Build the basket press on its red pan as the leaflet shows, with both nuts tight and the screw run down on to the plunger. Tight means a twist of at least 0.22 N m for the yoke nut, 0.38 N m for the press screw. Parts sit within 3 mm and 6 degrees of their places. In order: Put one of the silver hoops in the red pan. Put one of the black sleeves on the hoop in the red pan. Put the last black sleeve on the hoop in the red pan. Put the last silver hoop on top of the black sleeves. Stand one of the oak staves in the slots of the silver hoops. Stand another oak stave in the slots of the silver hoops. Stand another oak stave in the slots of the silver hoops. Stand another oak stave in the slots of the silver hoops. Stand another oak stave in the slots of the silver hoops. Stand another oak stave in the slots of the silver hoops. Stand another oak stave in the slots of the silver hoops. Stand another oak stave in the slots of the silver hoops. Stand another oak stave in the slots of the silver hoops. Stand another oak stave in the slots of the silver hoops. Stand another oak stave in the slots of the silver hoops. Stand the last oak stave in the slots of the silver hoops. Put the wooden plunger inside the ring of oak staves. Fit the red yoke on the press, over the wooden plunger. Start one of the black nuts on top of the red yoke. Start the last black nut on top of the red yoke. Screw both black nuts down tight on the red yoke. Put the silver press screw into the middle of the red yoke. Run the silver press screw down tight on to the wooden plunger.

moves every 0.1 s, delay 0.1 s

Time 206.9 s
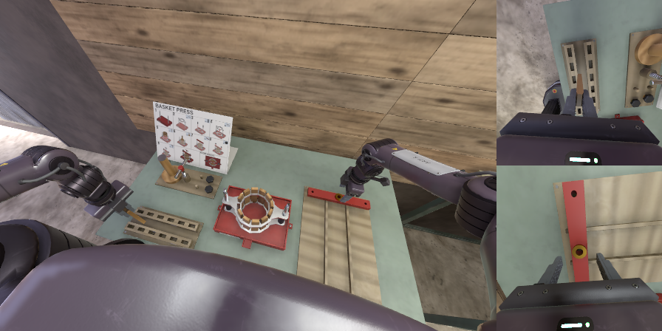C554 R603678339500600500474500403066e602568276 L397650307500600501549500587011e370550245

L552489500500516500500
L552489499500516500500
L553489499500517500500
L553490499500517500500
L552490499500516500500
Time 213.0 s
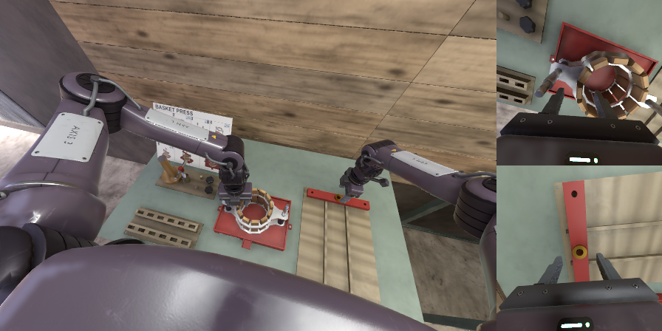C554 R603679338500600500474500403066e601569275 L488659319501600498600499499058e425552322

L499457499
L495462502500498501500e489476495
L489470505500495501500e488480494
L477482512500491500500
L466493519500486500500
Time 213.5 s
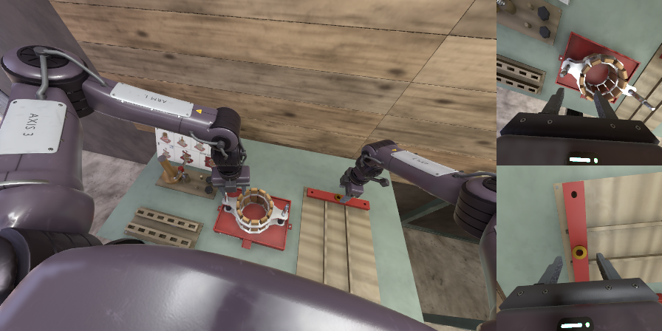C554 R603680339499600500474500403066e601569276 L485639321501600499600499504058e418540320

L459502522500483500500
L457506524500483500500
L457508525500483500500
L458507524500482501500
L458507523501482501500e482502485
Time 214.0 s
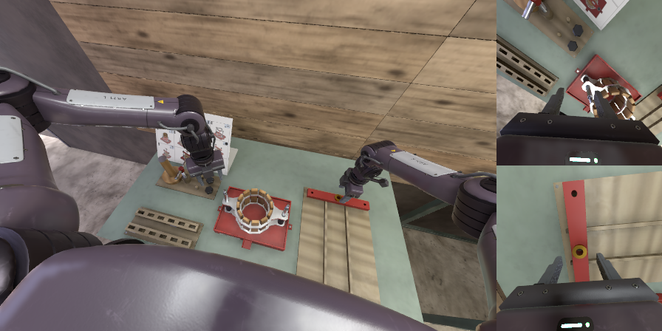C554 R603680338500600500474500403066e601569276 L463640334502600499593499536058e401542310

L459507524501482500500e484501486
L459507524500482500500
L458507524500483501500
L458507524501483501500
L458507524501482500500
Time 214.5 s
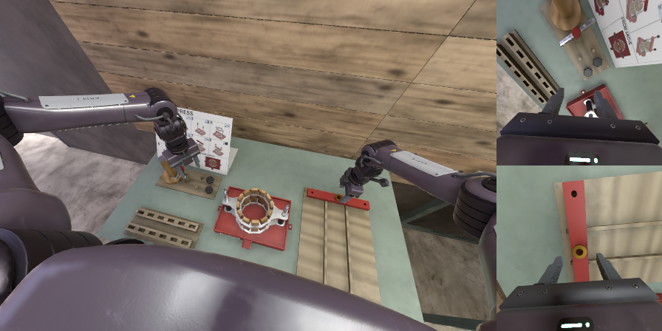C554 R603679339500600500474500403066e601569276 L440644348501600499576500565058e391544302

L458507524500482500500
L459507524500482501500
L460507523501482501500e505500505
L459506524501483501500
L460505523500484500500
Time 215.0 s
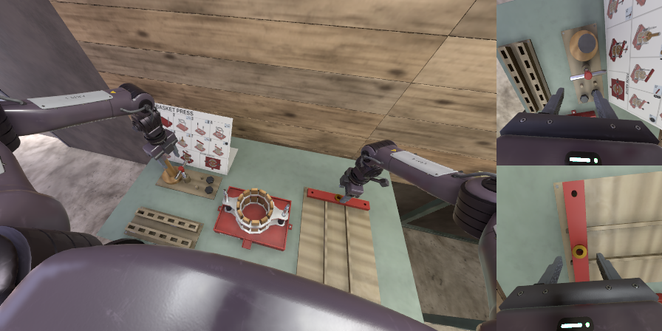C554 R603679339500600500474500403066e602569276 L417648362501600500549500587058e389546300

L463507520500484500500
L470509517501487501500
L477509513501490501500
L487509507500494500500
L495508502500497500500
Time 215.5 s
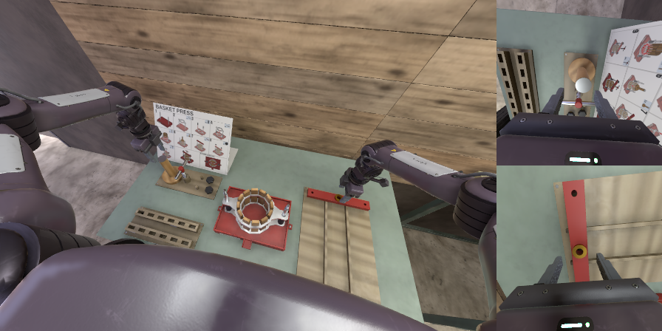C554 R603679338500600500474500403066e602569275 L399652372500600500527500596058e394549304

L499505500
hold
L501500498
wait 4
L501500498
L502499498
hold
